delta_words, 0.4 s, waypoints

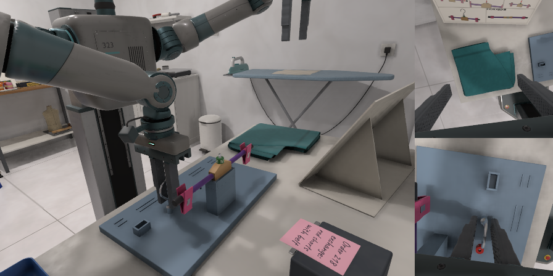R -111 342 497, 0 100 0, -80 0 60, 27. L 288 0 889, 0 100 0, -65 0 -76, 128. Camera 396, -2 36 93, 100 5 0

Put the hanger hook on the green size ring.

R down 21 tipaway 0 L right 0
